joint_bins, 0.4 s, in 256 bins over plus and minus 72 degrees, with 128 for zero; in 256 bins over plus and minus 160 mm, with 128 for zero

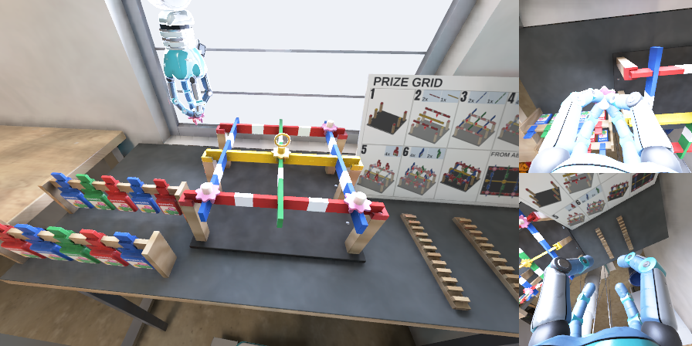R joints 90 79 -80 106 -75 87 23, 440 -339 1129, -1 1 -100, -93 -37 0, 48, tips 0 -31 123, 31 0 123, 0 31 123, -31 0 123. L joints 77 40 -83 67 -89 75 -5, 563 223 948, 1 0 -100, 68 -73 1, 9, tips 0 10 122, 13 0 123, 0 -13 123, -10 0 123. Torso joints 533. Base. Head 8 42. Camera 159 12 1134, 73 10 -67, 14 -99 0

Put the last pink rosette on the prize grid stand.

128 128 128 128 128 128 128 98 128 128 128 128 128 128 128 128 128 128 128 128 137 108 131 106 131 135 69 0 128 128 128 128 128 128 128 128 128 128 128 128 128 128 128 128 128 128
